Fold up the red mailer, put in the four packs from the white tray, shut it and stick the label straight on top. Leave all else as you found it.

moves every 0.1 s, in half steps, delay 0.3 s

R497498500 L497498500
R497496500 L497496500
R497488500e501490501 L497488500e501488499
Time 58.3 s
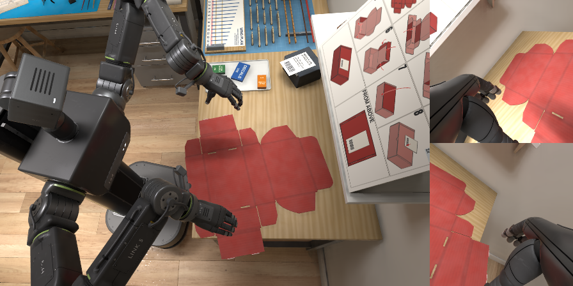C564 R482680283500600500597500475081t513490603i518589604m503590605r489590602l476588586e413642228 L488676368500600500403500524081t513510603i518411604m503410605r489410602l476412586e427624440

R497476500e501478501 L497476500e501476499
R497464500e501464501 L497464500e501464499
R497454500e501456501 L497454500e501456499
R497442500e501450501 L499442501e500450497
R499438501e501448501 L500438500e500448497
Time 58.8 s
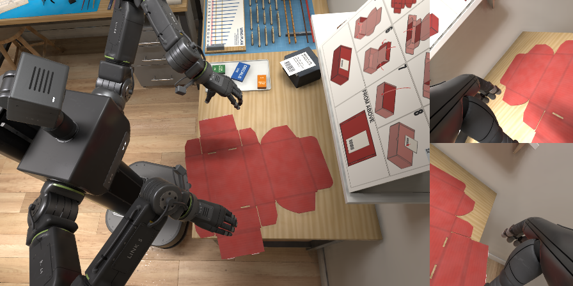C564 R481678283500600500597500475081t513490603i518589604m503590605r489590602l476588586e412640228 L488674368500600500403500524081t513510603i518411604m503410605r489410602l476412586e427623440

R499442501e501450501 L499442499e500448497
R499448499e501452501 L497448500e501450499
R499450499e500452500 L497450500e501450499
R499452499e500452500 L497452500e503452500
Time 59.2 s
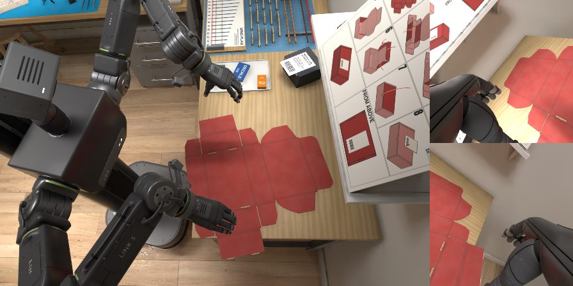C564 R481669283500600500597500475081t513490603i518589604m503590605r489590602l476588586e412631228 L488665368500600500403500524081t513510603i518411604m503410605r489410602l476412586e427614440

R497450500e500452500 L497450500e501452499
R497452500e501454501 L497452500e501452499
R497452500e503454500 L497452500e501452499
R497452500e503452500 L497452500e501450499
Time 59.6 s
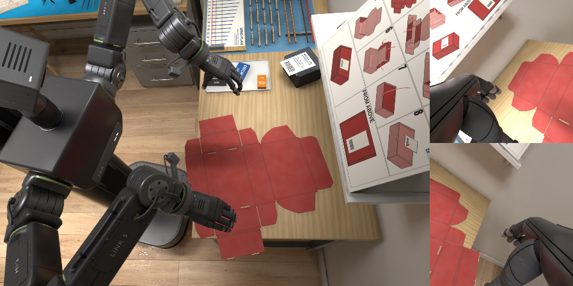C564 R482660283500600500597500475081t513490603i518589604m503590605r489590602l476588586e412622228 L488655368500600500403500524081t513510603i518411604m503410605r489410602l476412586e427605440

R497452500e501452499 L497452500e503450500
R497450500e501450499 L497450500e501450499
R497450500e501452501 L497450500e501450499
R497450500e501452501 L497450500e501450499
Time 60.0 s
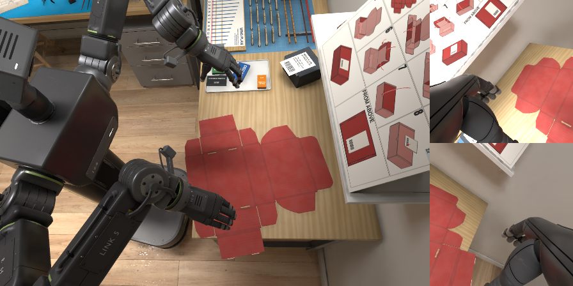C564 R481651283500600500597500475081t513490603i518589604m503590605r489590602l476588586e412614228 L488647368500600500403500524081t513510603i518411604m503410605r489410602l476412586e427597440

R497448500e501452501 L497448500e501450499
R497450500e501452501 L497450500e503450497
R497450500e501452501 L499450501e501450499
R497452500e501452501 L499452501e503450497
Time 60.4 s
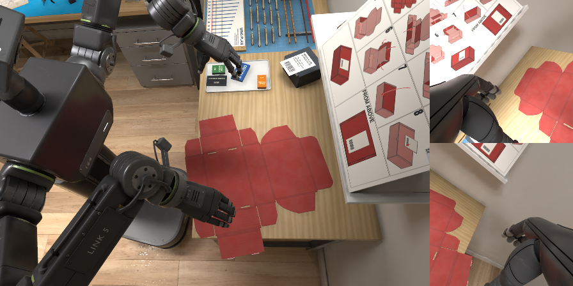C564 R481642283500600500597500475081t513490603i518589604m503590605r489590602l476588586e412605228 L488638368500600500403500524081t513510603i518411604m503410605r489410602l476412586e427588440

R497452500e501452501 L497452500e504450499
R497456500e501452499 L497456500e504450499
R497464500e501458499 L497464500e507456499
R497478500e503472500 L497476500e504470499
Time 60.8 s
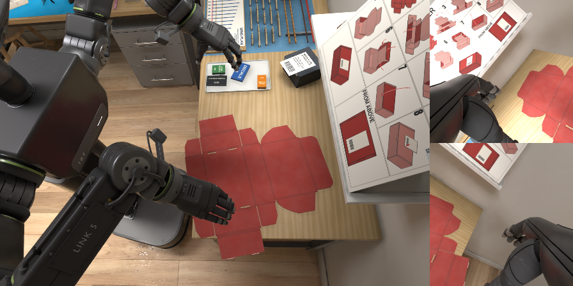C564 R481633283500600500597500475081t513490603i518589604m503590605r489590602l476588586e412596228 L488629368500600500403500524081t513510603i518411604m503410605r489410602l476412586e427579440

hold
hold
hold
B501499502
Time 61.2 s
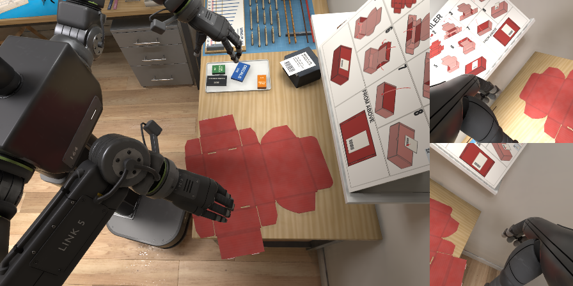C564 R481627283500600500597500475081t513490603i518589604m503590605r489590602l476588586e412588228 L488623368500600500403500524081t513510603i518411604m503410605r489410602l476412586e427571440

R497496500 B504493512
L499498499 B509485528
B515477543
B520470555
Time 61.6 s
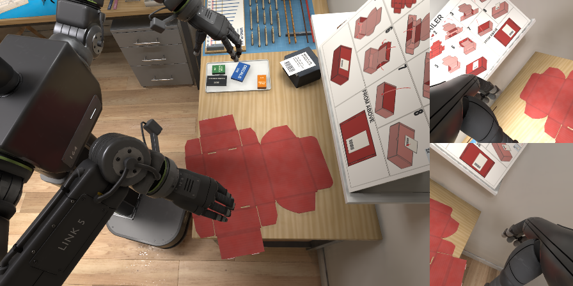C564 R482627283500600500597500476081t513490603i518589604m503590605r489590602l476588586e413588228 L488622368500600500403500524081t513510603i518411604m503410605r489410602l476412586e427571440

B523466563
B524464567
B524464567
B523466563
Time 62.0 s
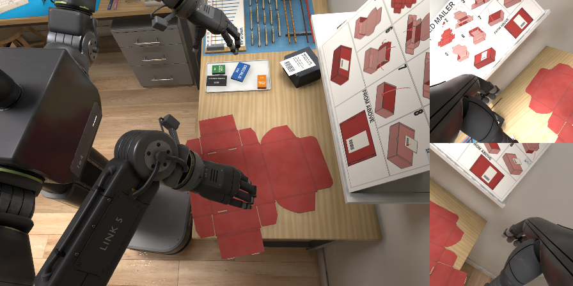C564 R494627288500600500599500490081t513490603i518589604m503590605r489590602l476588586e430588223 L487622372500600500400500510081t513510603i518411604m503410605r489410602l476412586e419570435

B520471554
B515478542
B509486527
B503494511
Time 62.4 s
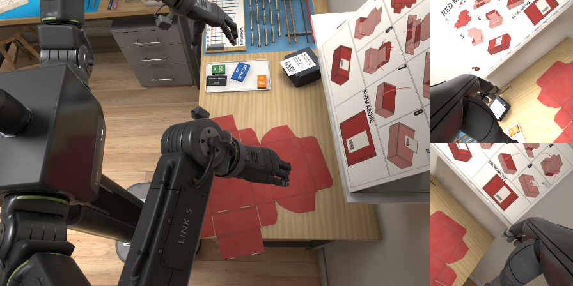C564 R509627296500600500600500510081t513490603i518589604m503590605r489590602l476588586e459588221 L486622378500600500400500490081t513510603i518411604m503410605r489410602l476412586e406571426

hold
hold
hold
hold
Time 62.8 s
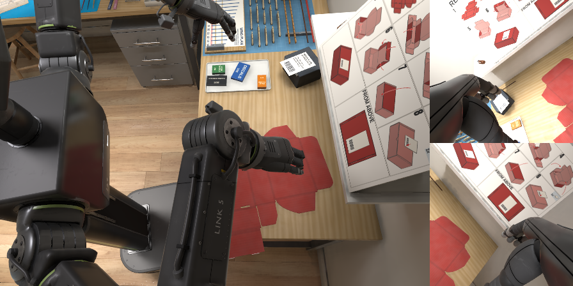C564 R514627299500600500599500516081t513490603i518589604m503590605r489590602l476588586e472588222 L485622380500600500401500483081t513510603i518411604m503410605r489410602l476412586e400571422

hold
hold
hold
hold
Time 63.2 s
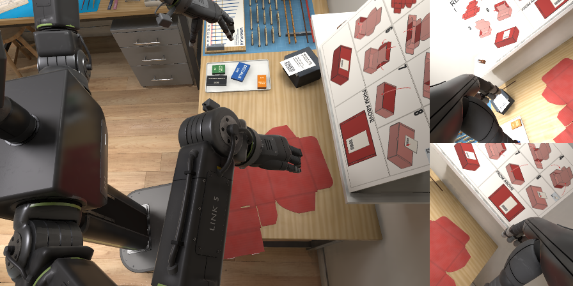C564 R513627300500600500599500516081t513490603i518589604m503590605r489590602l476588586e472588222 L485622380500600500401500483081t513510603i518411604m503410605r489410602l476412586e401571422

R497498500
hold
hold
Rm500499500
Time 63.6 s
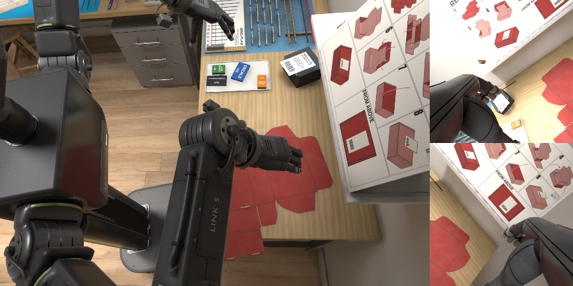C564 R513627300500600500599500516081t513490603i518589604m503590605r489590602l476588586e472588222 L485622380500600500401500483081t513510603i518411604m503410605r489410602l476412586e401571422

Ri498500500m500487500r500493501l500499501
R496498498i497500500m500460488r500468497l501483506
Ri496500500m501454471r501447475l505457499
Ri497500500m502466461r502456458l506448476
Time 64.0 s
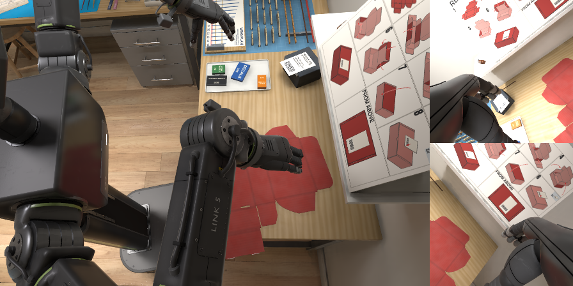C564 R513627300500600500599500516081t513490603i518589604m503589605r489590602l476588586e472588222 L485622380500600500401500483081t513510603i518411604m503410605r489410602l476412586e401571422

Rm502486470r501478462l504466460
Rr500497480
Rr500500492l500501485
Rr501500496l500500496
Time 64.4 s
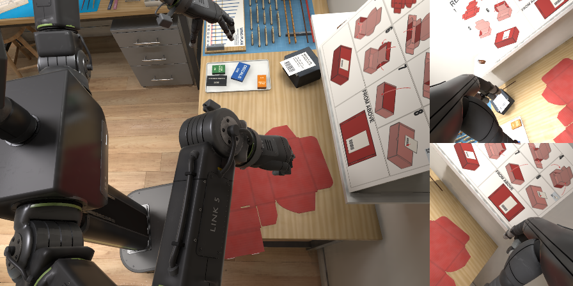C564 R513627300500600500599500516062t513490603i513589604m505539571r491535570l482536575e472588222 L485622380500600500401500483081t513510603i518411604m503410605r489410602l476412586e401571422

R497500500r501500498l500500498
R497504503500498500500r500500498
R498514507500494500500r500500499
R496528514497490500500e517524507
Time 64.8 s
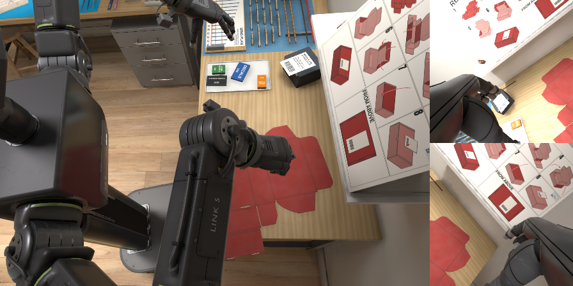C564 R513627300500600500599500516061t513489603i513589604m506537563r492534557l482533551e472588222 L485622380500600500401500483081t513510603i518411604m503410605r489410602l476412586e401571422

R496540520496486501500e523536511
R493552528496480501500e529548515
R491564535497476500500e530558516
R483576541497472500500e533570519
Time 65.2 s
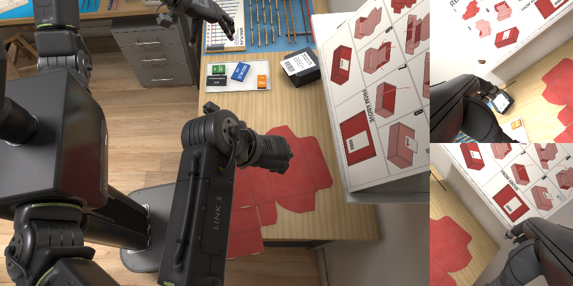C564 R513630302500600499598500520061t513489603i513589604m506537563r492534556l482533550e473590222 L485622380500600500401500483081t513510603i518411604m503410605r489410602l476412586e401571422

R477584547500470500500e533586519
R470590551503466500500e530598522
R461594556506464500500e524610519
R452596558508464501500e516620521
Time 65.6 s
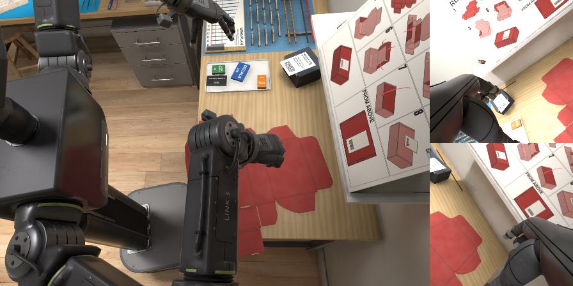C564 R511642308500600496594502535061t513489603i513589604m506537563r492534556l482533550e478599225 L485622380500600500401500483081t513510603i518411604m503410605r489410602l476412586e401571422

R445596559513464499500e506634522
R438594560516466500500e493644519
R433590557520468498500e478652520
R427582554523472499500e461654516
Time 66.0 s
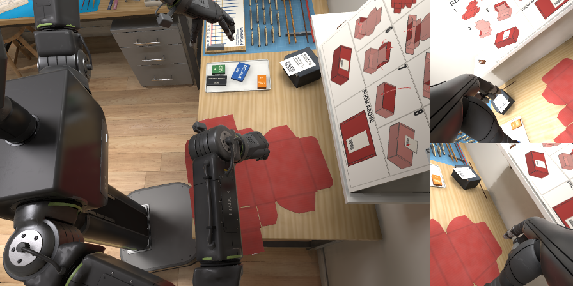C564 R505659319500600499584501555061t513489603i513589604m506537563r492534556l482533550e483618229 L485622380500600500401500483081t513510603i518411604m503410605r489410602l476412586e401570422

R426574546527478497500e441654512
R427564538527484497500e421652511
R430558530529492496500e403646508
R435552517526498496500e388636506
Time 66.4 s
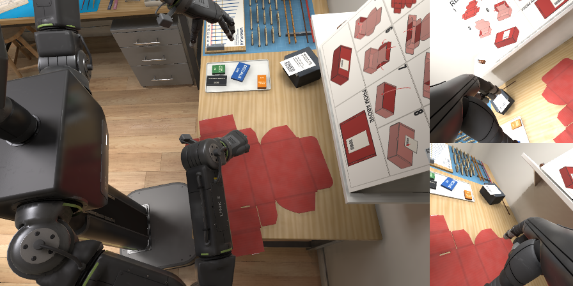C564 R493675329499599511571493570061t513489603i513589604m506537563r492534556l482533550e480644233 L485622380500600500401500483081t513510603i518411604m503410605r489410602l476412586e401571422

R442548506523504496500e372624503
R451546493519512494500e360608501
R456546480514518495500e350592499
R461546468509522495500e344574499
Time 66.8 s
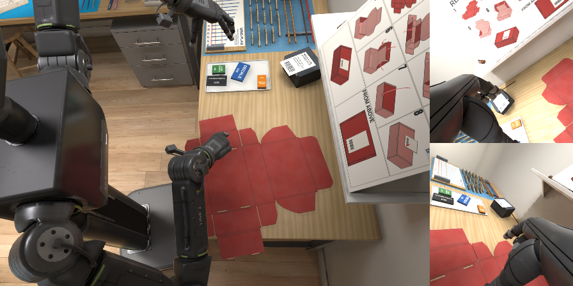C564 R481685335500596527568480571061t513489603i513589604m506537563r492534556l482533550e465670235 L485622380500600500401500483081t513510603i518411604m503410605r489410602l476412586e401571422

R463548455503524495500e343556497
R467548444498526494500e344538496
R468548437492526497500e350522496
R467548433487526498500e357506498
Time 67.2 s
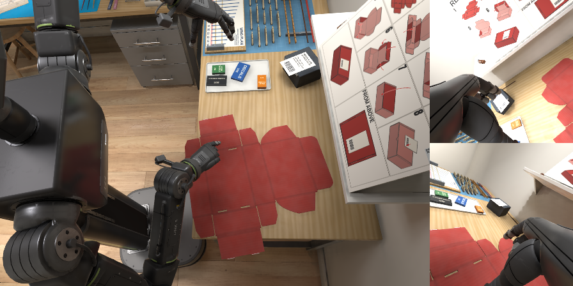C564 R474693332506593535574472561061t513489603i513589604m506537563r492534556l482533550e439687235 L485622380500600500401500484081t513510603i518411604m503410605r489410602l476412586e401571422

R466546431483524499500e368496499
R465544430480522499500e380488500
R466538431479520500500e394482500
R468532437479516500500e408478501
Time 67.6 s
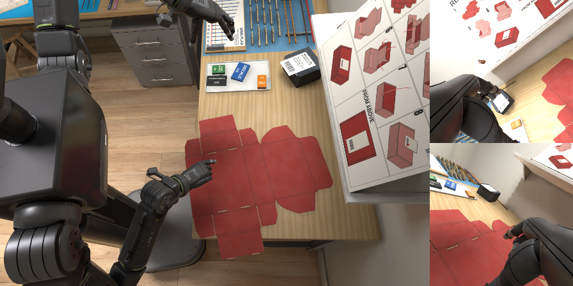C564 R468702320513595529582473550061t513489603i513589604m506537563r492534556l482533550e412692234 L485622380500600500401500484081t513510603i518411604m503410605r489410602l476412586e401571422

R472526444482512500500e423478501
R475522453484510500500e439480500
R478516463487508501500e455484500
R486510475490506501500e470488502
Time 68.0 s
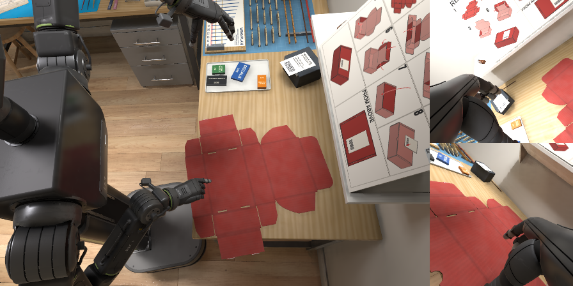C564 R463708308516598516587479544061t513489603i513589604m506537563r492534556l482533550e392689233 L485622380500600500401500483081t513510603i518411604m503410605r489410602l476412586e401570422

R491504487e484494503
hold
hold
R499500499
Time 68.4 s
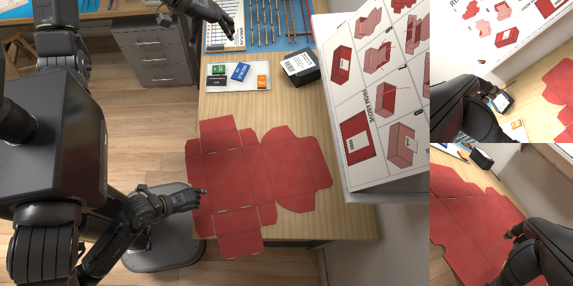C564 R460711302516598508589482541061t513489603i513589604m506537563r492534556l482533550e383686233 L485622380500600500401500483081t513510603i518411604m503410605r489410602l476412586e401571422

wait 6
L497500500
L496502511503502500500
L494508529506508500500
L488518553510514502500e476532527
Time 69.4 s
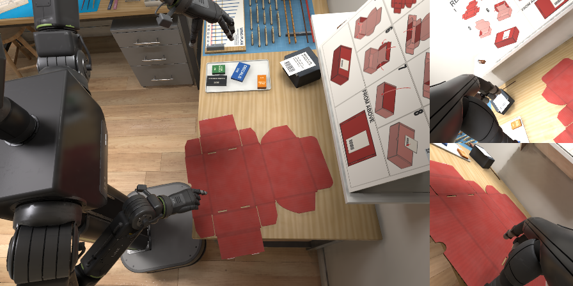C564 R459711302516599507590483541061t513489603i513589604m506537563r492534556l482533550e382686233 L485622380500600500401500483081t513510603i518411604m503410605r489410602l476412586e401571422

L483534574515522505500e464546535
L476550588519530507500e459564541
L470570593522538507500e456586547
R499498499 L467592590524548509500e454606551
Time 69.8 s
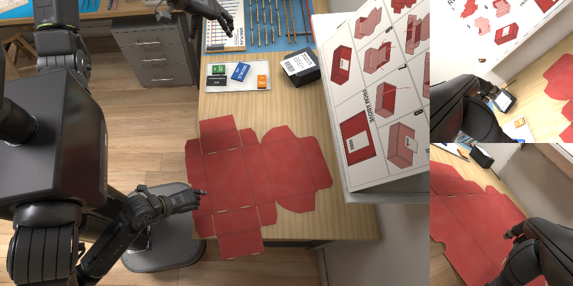C564 R459711301516599507590483541061t513489603i513589604m506537563r492534556l482533550e382686233 L484625387499600504401500489081t513510603i518411604m503410605r489410602l476412586e399574424

L467618574523560511500
L473642548522574510500
L485662510517582507500e497672532
L505672466503578503500e520684517
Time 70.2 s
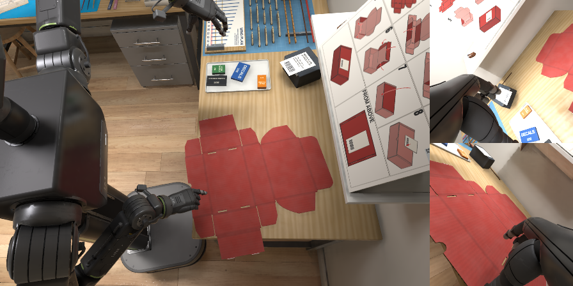C564 R459711302516599507590483541061t513489603i513589604m506537563r492534556l482533550e382686233 L479638404498599517401495514081t513510603i518411604m503410605r489410602l476412586e391589433

L528670422486560502500e551688498
L546660382471542507500e579680478
L556644346465534509500e602660458
L557624319470536511500e618632444
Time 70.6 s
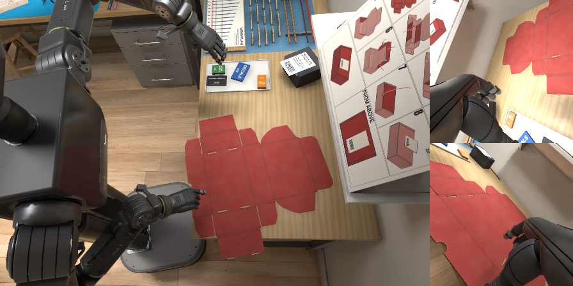C564 R459711302516599507590483541061t513489603i513589604m506537563r492534556l482533550e382686233 L477667406504597523418490557081t513510603i518411604m503410605r489410602l476412586e389618439

L546602305477540507500e623606431
L534580302486542505500e622578427
L520560317491542502500e612554425
L509544338499540501500e601534430
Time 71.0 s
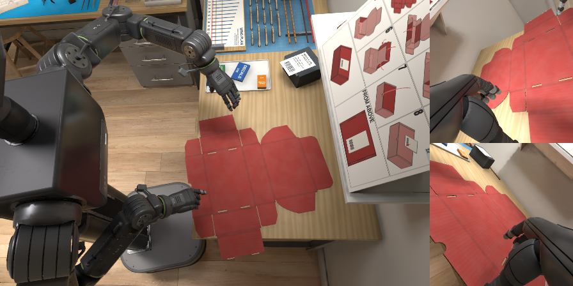C564 R459711302516599507590483541061t513489603i513589604m506537563r492534556l482533550e382686233 L487693378501600503435498576081t513510603i518411604m503410605r489410602l476412586e406648433

L501532368501534499500e582520439
L498522401503526497500e563512450
L497512436503518497500e540506467
L496504466e521502484
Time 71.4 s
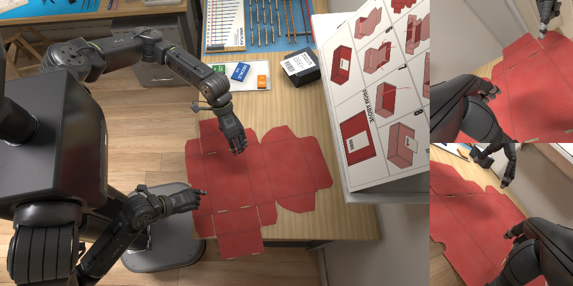C564 R459711301516599507590483541061t513489603i513589604m506537563r492534556l482533550e382686233 L491704346498600499457500590081t513510603i518411604m503410605r489410602l476412586e427659420

hold
hold
hold
hold
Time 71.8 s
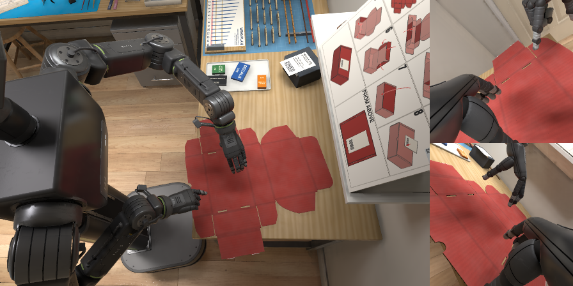C564 R459711301516599507590483541061t513489603i513589604m506537563r492534556l482533550e382686233 L491707335500600501467499594081t513510603i518411604m503410605r489410602l476412586e436661412

hold
L497500500
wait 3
R497524508t500503501i500497501 L499526499t500497501i500503501m500503500r500503500l500502501
R495548518t500508501i500492501 L499556499t500492501i500509501m500509500r500509500l500506503
R493564525t500511497i500489496 L496576498t500495501i500505501m500501500r500506500l500504502
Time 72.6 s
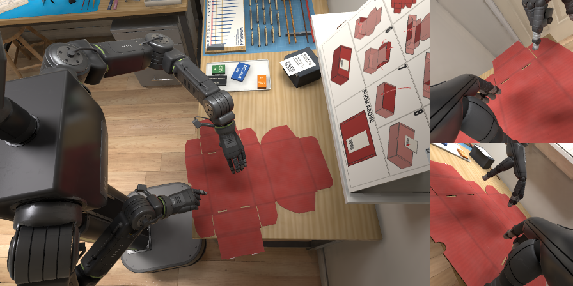C564 R459711301516599507590483541061t513489603i513589604m506537563r492534556l482533550e382686233 L490707335500600501466499594081t513510603i518411604m503410605r489410602l476412586e436661413

R493562525t500512492i500488490 L496576498t500481503i500509502m500506500r500506500l500505503
R493544517t500511487i500489487 L496552498t500497500i500502500l500499500
Rt500509490i500493492 Lt500499499i500502499r500503500l500501500
Rt500508498i500494499m500500499r500500499l501500499 Lm500503500l500502501
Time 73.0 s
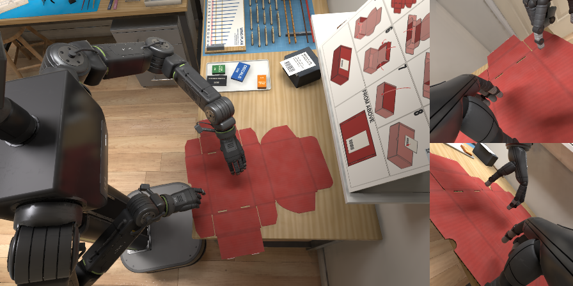C564 R459720305516599507590483541045t513500603i513577603m506537563r492534556l482533550e381686235 L490717335499600501466499594075t513504605i518418606m503415605r490417602l476417588e435664411

Rt500499499i500500499r499500500l501500500 Lt500493500i500503500m500504500r500501500
Rt500502499i500498499r500500499 Lt501475499i500512501m500508500
Rt500511497i501489496m500500498r500500498l500500499 Lt500502500i500499500m500499500
Rt500501498i500500499m500499500r501500500l500500501 L500500500i500496499m500497500
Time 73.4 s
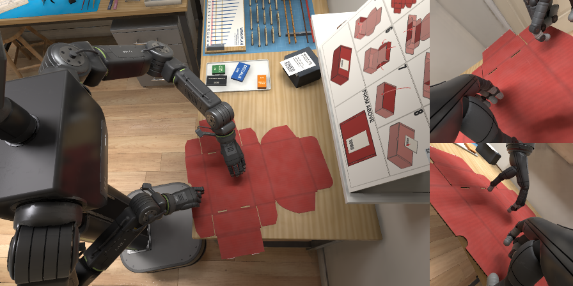C564 R458724306516599507590483541028t513511593i513567594m506537562r492534555l482533550e380686237 L490721335500600501466499594066t513499605i518421605m503421605r490420602l476419589e433666409

R499504508499500501500r500500501l500500501 L500510500
R499510520497500505500m500500501l500500501 L501526501
R497516530495500510500e524518527 L500534500
R498516534495500512500e538520522 L500532500
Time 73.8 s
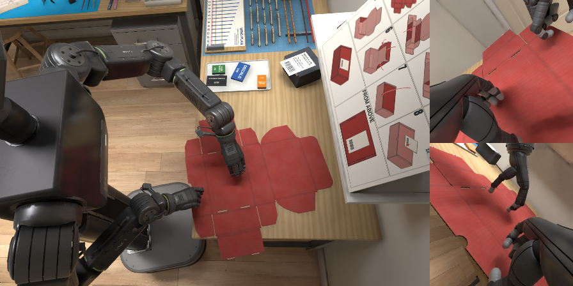C564 R458724306516599507590483541022t513515591i514563591m506536561r492534555l482533550e380686237 L490722335500600501466499594062t513497605i518423605m503422605r490421602l476420590e433666409

R498512525496500511500e537516512 L499522499
R498506513
hold
hold
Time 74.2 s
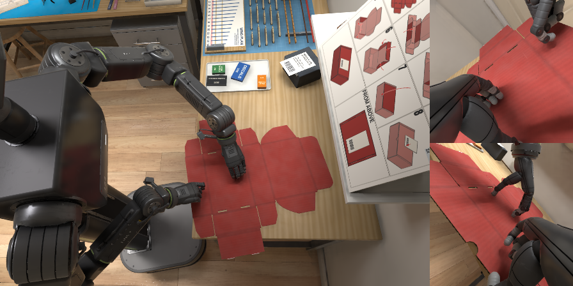C564 R458727311510599504590489541028t513511591i513567591m506537562r492534556l482533551e384689241 L491726335500600500466500594066t513500605i518422605m504422604r490421602l476420590e433668408

hold
Li500499501m500498502
hold
R503500500
Lm499498502
hold
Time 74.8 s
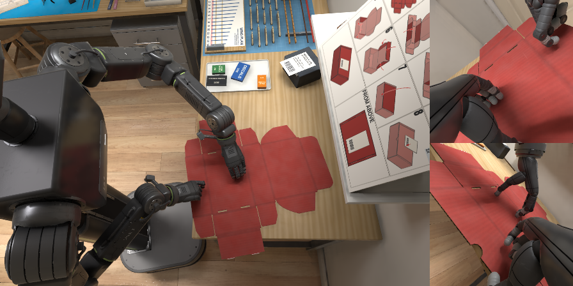C564 R458727312508600504591491541028t513511591i513567591m506537562r492534556l482533551e387690242 L491726335500600500466500594066t512500605i518422605m504422604r490421602l476420590e433668408

Li500499499
Lt500498500i500498500m500499501
Lt500493500i500501500m500501500
Lt501490500i500504500
R501506501500500497500 L499516501501500501500
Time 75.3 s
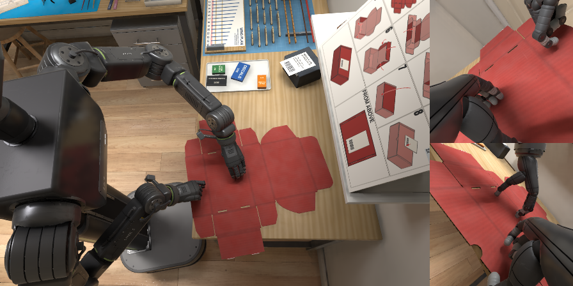C564 R458727312508600504591491541028t513511591i513567591m506537562r492534556l482533551e387690242 L491726335501600499467501594066t512500605i517421606m503423605r490421602l476420590e433668408

R500512506502500496500 L499520501t501493501i500504500
R501518510502500493500 L499520501500500500500t500495501m500500501
R502520511503500492500 Lt500496501i500502500
R508516509 Lt500496501
R511508506 Lt500497500i500501500
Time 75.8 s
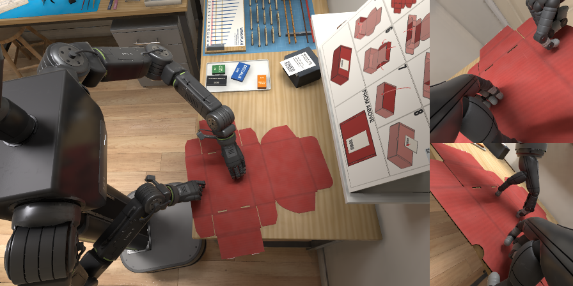C564 R458728313510599504590489541028t513511591i513567591m506537562r492534556l482533551e386690242 L491726335501600500467501594065t512500604i518422605m503423604r490421602l476420590e433668408

R513502502 L498520504
R514502501
R511500501503500495500 Lt500498501i500500501
R506496500507500486500i499502501 Lm500499501
